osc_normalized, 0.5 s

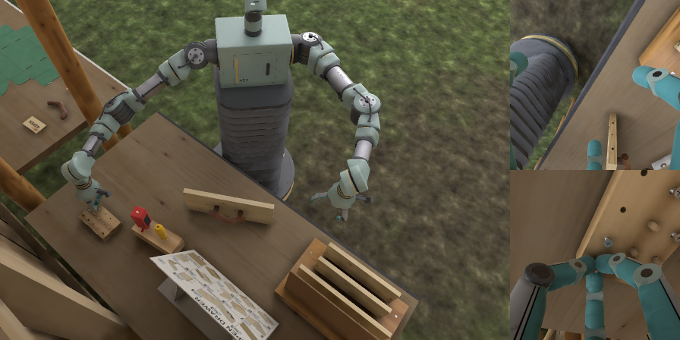R 445 -682 805, 7 -8 -99, 64 -76 10, 1, tips 0 -8 145, 8 4 146, -7 4 146. L 615 235 955, -14 -3 -99, 97 21 -14, 119, tips 0 49 147, 66 -39 146, -66 -39 146. Base. Camera 1151 -135 2141, -51 7 -86, 11 99 2

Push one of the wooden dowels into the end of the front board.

[0.006, 0.002, 0.180, -0.040, 0.003, 0.014, 1.00, 0.000, 0.000, 0.000, 0.000, 0.000, 0.000, 0.000, 0.000, 0.000, -0.143, -0.704, -0.032, -0.009, -0.092, -0.339, -0.42, 0.000, 0.079, -0.001, -0.090, 0.053, 0.002, 0.088, 0.055, 0.003, 0.000, 0.000, 0.000]
